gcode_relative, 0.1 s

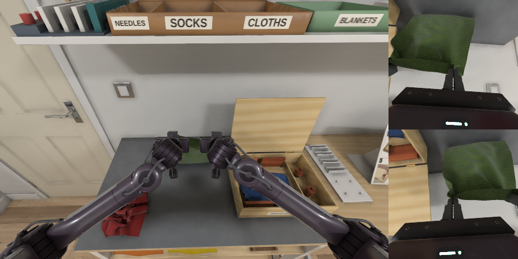R 594 -75 1080, 82 1 -57, -1 100 0, 2. L 594 73 1081, 82 0 -57, 0 100 0, 2. Base. Head 0 42. Camera 140 0 1547, 74 0 -67, 0 -100 0

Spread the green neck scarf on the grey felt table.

T1 G91 G1 X-2.2 Y-0.1 Z-1.9 A0.0 B0.3 C0.0 S0.0
T2 G91 G1 X-1.9 Y0.1 Z-2.3 A0.0 B0.3 C0.0 S0.0
